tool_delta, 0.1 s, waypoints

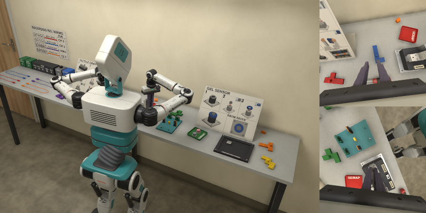R -51 1040 1746, -4 100 3, -89 -2 -46, 8. L -355 1030 1900, 21 90 38, 88 0 -48, 30. Base. Camera 1178, 1 51 86, 100 -2 0

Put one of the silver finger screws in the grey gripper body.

R500501504500500500492 L499501499500501500500
